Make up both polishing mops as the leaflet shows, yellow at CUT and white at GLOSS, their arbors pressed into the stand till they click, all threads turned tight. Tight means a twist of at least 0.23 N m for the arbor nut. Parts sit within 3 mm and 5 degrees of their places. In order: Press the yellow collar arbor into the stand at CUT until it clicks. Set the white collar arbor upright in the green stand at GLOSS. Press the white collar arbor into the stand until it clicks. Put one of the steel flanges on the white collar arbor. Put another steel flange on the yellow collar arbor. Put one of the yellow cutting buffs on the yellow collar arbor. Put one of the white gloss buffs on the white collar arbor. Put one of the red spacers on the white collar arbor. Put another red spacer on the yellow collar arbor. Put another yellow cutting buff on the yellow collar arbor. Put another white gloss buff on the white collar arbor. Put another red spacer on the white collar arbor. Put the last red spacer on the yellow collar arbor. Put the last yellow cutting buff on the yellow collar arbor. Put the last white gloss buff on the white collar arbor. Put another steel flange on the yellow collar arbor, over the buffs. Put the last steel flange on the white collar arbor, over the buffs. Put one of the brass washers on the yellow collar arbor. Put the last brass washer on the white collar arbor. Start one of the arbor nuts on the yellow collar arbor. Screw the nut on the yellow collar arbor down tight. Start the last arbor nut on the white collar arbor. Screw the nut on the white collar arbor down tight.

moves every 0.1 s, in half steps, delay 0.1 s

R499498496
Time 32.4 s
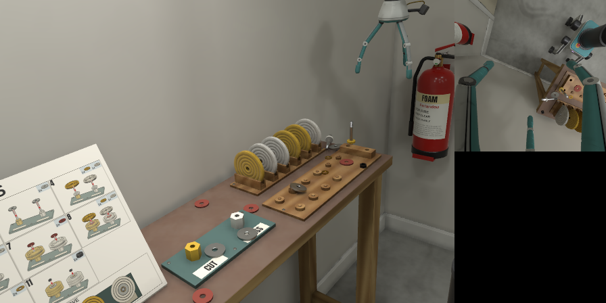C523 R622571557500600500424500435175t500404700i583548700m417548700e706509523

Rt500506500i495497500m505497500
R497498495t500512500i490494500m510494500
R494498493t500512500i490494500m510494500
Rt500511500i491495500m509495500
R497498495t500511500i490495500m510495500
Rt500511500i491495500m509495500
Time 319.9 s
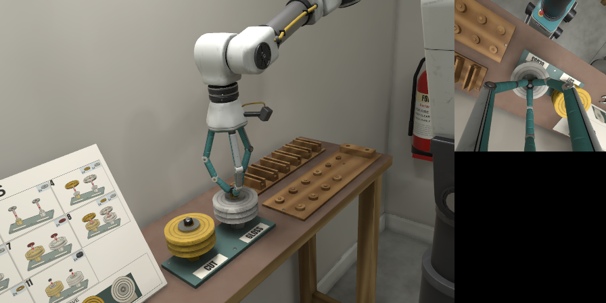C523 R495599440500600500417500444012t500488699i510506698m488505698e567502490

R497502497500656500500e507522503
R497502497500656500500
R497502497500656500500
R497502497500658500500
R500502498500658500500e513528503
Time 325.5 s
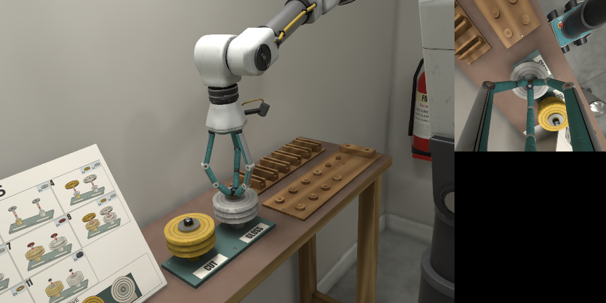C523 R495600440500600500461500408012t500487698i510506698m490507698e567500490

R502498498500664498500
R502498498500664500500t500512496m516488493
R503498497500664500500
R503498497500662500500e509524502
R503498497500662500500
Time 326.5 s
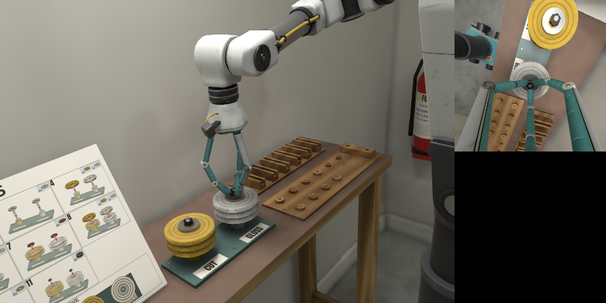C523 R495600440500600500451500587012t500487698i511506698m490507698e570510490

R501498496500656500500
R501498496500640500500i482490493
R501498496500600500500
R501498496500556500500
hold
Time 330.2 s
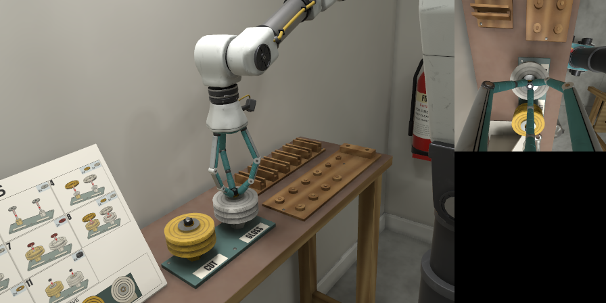C523 R495600440500600500524500403012t500487698i510506698m489507698e566498489

R500500498500656500500e509520504
R502500498500658500500t500509498i488494496m513491495
R502500498500660500500t500511497i487492495m515490494
R502500498500660500500t500512496i484491493m517489492e509522504
R502500498500658500500t500511496
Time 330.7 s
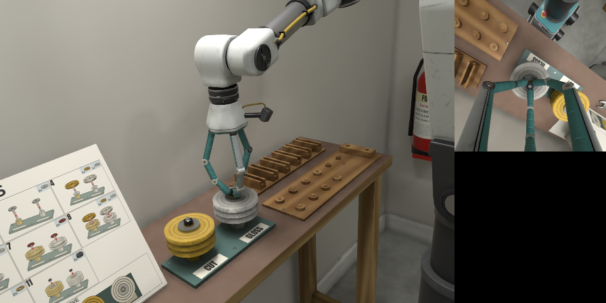C523 R495600440500600500427500431012t500487698i510506698m489507699e567502490

R502500498500658500500
R502500498500658498500i484490493
R502498498500658498500e508528500
R502500498500658498500
R502498498502660500500e506526499
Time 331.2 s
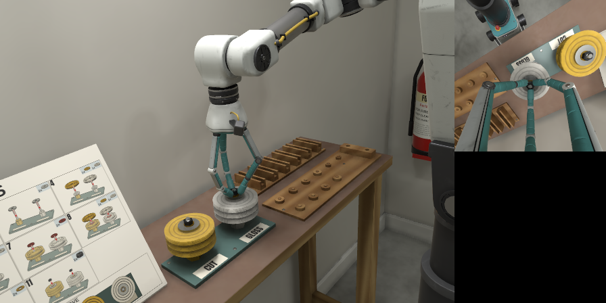C523 R495600440500600499405500532012t500488698i510506698m489507698e569507490

R502500498502660500500
R503498497502660500500e508526500
R502498498500656500500i482492493m515488494
R503500495500650500500
R503500495500636500500e508528498
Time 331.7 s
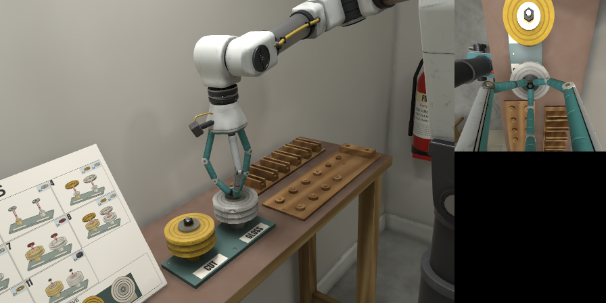C523 R495600440500600500494500600012t500487698i511506698m490507698e571514490

R503500495500598500500
hold
hold
hold
hold
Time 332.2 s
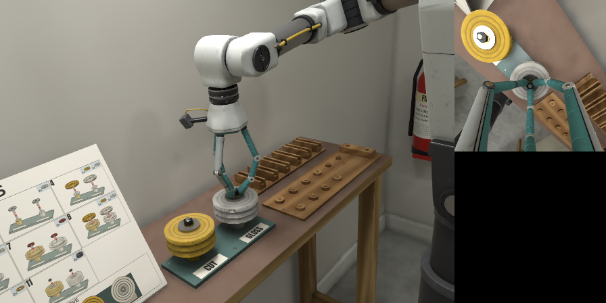C523 R495600440500600500546500589012t500487698i510506698m490506698e571516490

hold
R501498496t500506498i491496497m508495497
R501496496500492500500t500501500i500500501m500500501
R501496496500458500500t500499500i501500500m499500500
R501496496500418500500t500498500i501501500m499501500
R501498496500380500500t500498500i501501499m498501499e495472503
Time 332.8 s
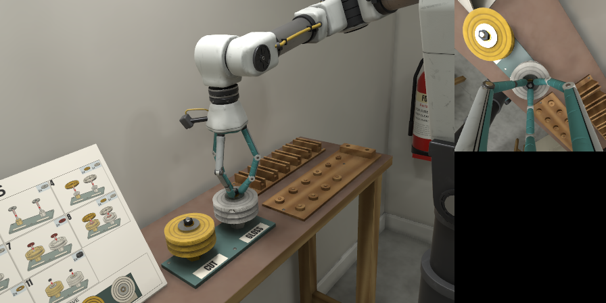C523 R495600440500600500530500595016t500485698i513508699m489507699e571516490

R499498496500358500500t500498500
R499498496500348500500i501500499m498501500
R500498498500344500500e492468502
R500498498500342500500t500501499
R500498498500342500500t500501500i501500500m498501500
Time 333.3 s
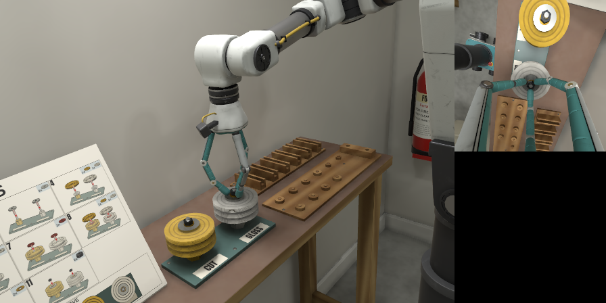C523 R495600440500600500444500583020t500483698i514508698m486508699e570511490

R499498496500342500500t500499500e494474499
R499498496500342500500t500497501i502501501m498501500
R500498498500342500500t500498501
R500498498500342500500t500498501m499501501e494474499
R500498498500342500500i501501501m499500501
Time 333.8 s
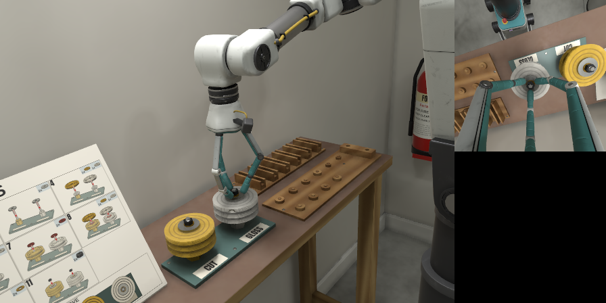C523 R495600440500600500401500490024t500482699i516509699m484509699e568505490

R499498496500342500500
R499498496500342500500m499500500e496476499
R500498498500342500500t500499500
R500498498500340500500
R502500498500342500500t500502500i497498500m503499500e496480499
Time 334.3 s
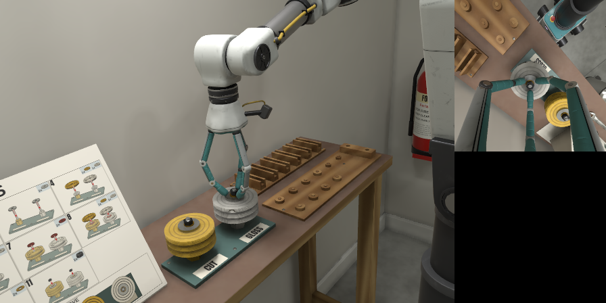C523 R495600440500600500462500408027t500480699i517510700m483510699e567501490

R502500498500348500500t500508500i496497500m508496500
R499498496500364500500t500510500i495497500m509495500
R499498496500404500500t500504500i495497500m504497500
R501500496500452500500t500498500i495497500m499500499
R502500498500518500500t500505498i495497498m507497497e502498502
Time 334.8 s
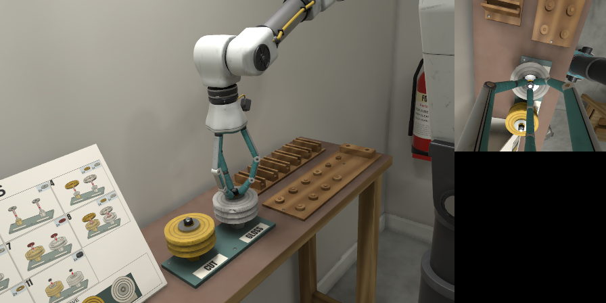C523 R495600440500600500551500414016t500485700i512507700m487507700e566497489

R500500498500574500500t500512496i490494495m514494495
R500500498500618500500t500514496i489493495m515491495
R499500496500642500500t500512496i488493495
R502498498502652500500m512489495e507520503
R502498498502656500500
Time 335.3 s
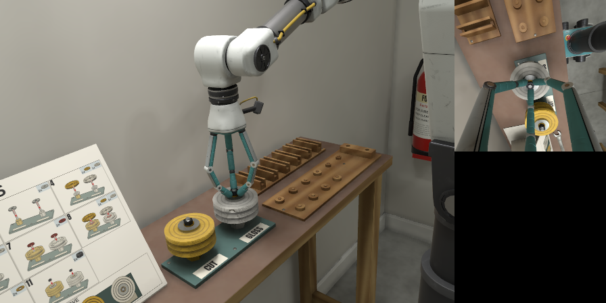C523 R495600440500600499494499400013t500487699i511506699m490507699e567499490

R500498498502658500500t500513496i486492494m514488494e507520503
R502500498500658500500t500514495i484490493m516487492
R502500498500658500500t500511496i488493495m512489494e507522503
R500498498500658500500
R500498498500658500500t500512496i486491494m514487494
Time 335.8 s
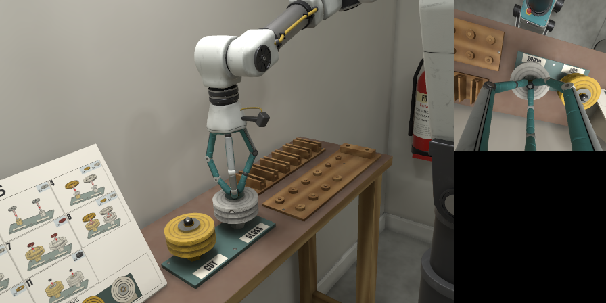C523 R495600440500600500409500458012t500488699i511506699m489507699e568503490

R500498498500660500500t500513496i484490493m516486493e509524502
R502498498500660500500t500510497i488493495m512488495
R502500498500658500500
R501500496500658500500t500512496i486492494m513487494e508528500
R501500496500658500500t500514495i484491493m515486493
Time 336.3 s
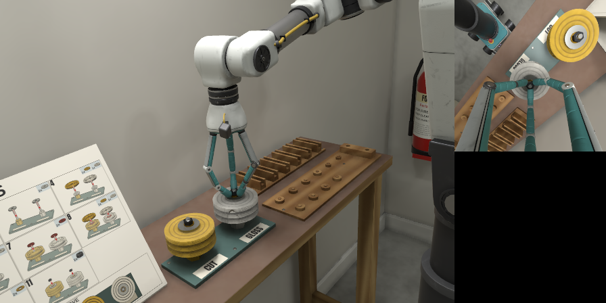C523 R495600440500600500427500568012t500487699i511506699m490507699e569510490

R501500496500658500500t500515494i482490492m517484491
R502500498500658500500e508530498
R502500498500652500500t500515495m516484492
R501498496500638500500
R501498496500598500500
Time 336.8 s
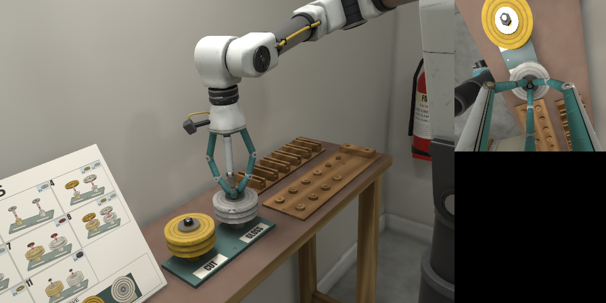C523 R495601440500600500523500597012t500487699i511506699m490506699e571515490

hold
hold
hold
hold
hold
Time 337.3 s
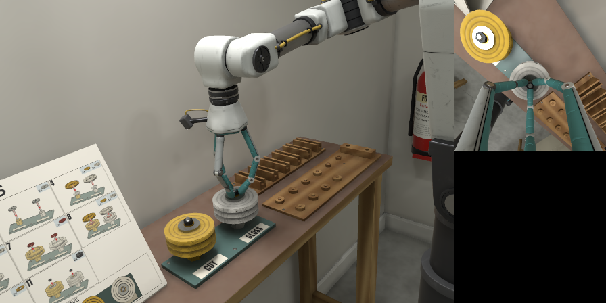C523 R495601440500600500545500589012t500487699i511506699m489506699e571517490

Rt500508498i491495497m508492497
R501496496500494500500t500499500i500500501m500500501
R501496496500460500500i501500500m499500500e498488502
R501498496500420500500t500499500i501501500m499501500
R500498498500382500500t500498500i501500499m498501499e493468504
R498498498500358500500t500497500i502500500m497501500
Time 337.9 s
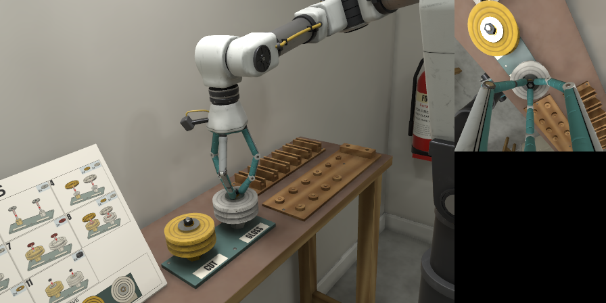C523 R495600440500600500522500597016t500485699i513508700m488507699e571516490

R498498498500348500500t500495500i504501500m495503500
R500498498500344500500t500497500i505502500
R500498498500342500500t500498500e494472501
R502498498500342500500i501501500
R499498496500342500500e492468500
